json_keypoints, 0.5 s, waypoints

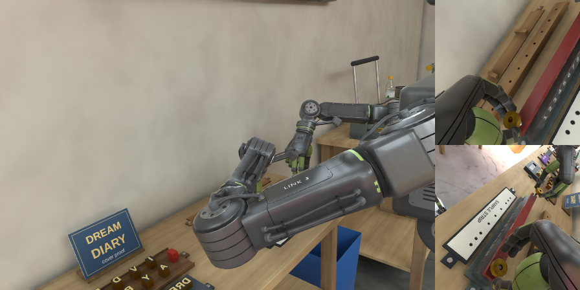R 470 -188 93, 0 0 -100, -14 99 0, 39, tips 15 20 125, 23 74 125, 6 74 126, -10 40 66, -21 39 60. L 469 103 92, 0 0 -100, -88 47 0, 19, tips 15 -29 124, 24 -64 125, 6 -63 125, -10 -43 56, -22 -42 51. Base. Camera -66 756 538, 67 -68 -29, -73 -68 -8
{"right": {"points": [470.3, -188.0, 212.5, 474.4, -217.7, 92.6, 466.3, -158.9, 92.4], "thumb": [14.9, 19.5, 124.7], "index": [23.4, 73.7, 125.2], "middle": [6.1, 74.0, 125.6], "ring": [-9.7, 40.0, 66.4], "little": [-21.3, 39.0, 59.9]}, "left": {"points": [469.0, 103.0, 211.6, 452.0, 112.5, 91.6, 486.5, 94.1, 91.6], "thumb": [15.0, -29.0, 124.2], "index": [23.8, -63.6, 125.4], "middle": [6.1, -62.5, 125.1], "ring": [-9.9, -43.3, 55.7], "little": [-21.8, -41.8, 50.9]}, "base": [0.0, 0.0, 0.000]}

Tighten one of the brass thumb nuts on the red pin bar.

{"right": {"points": [470.4, -188.5, 198.5, 473.9, -214.6, 78.5, 466.8, -162.0, 78.6], "thumb": [14.8, 23.0, 124.7], "index": [23.4, 70.9, 126.0], "middle": [6.6, 71.7, 125.1], "ring": [-9.6, 40.0, 65.9], "little": [-20.7, 38.8, 59.7]}, "left": {"points": [469.0, 103.0, 203.6, 458.4, 109.1, 83.6, 480.1, 97.5, 83.6], "thumb": [16.7, -44.4, 119.2], "index": [22.2, -53.6, 122.4], "middle": [5.9, -55.8, 122.5], "ring": [-10.0, -43.6, 55.4], "little": [-21.3, -41.4, 51.4]}, "base": [-0.7, 0.2, 0.000]}
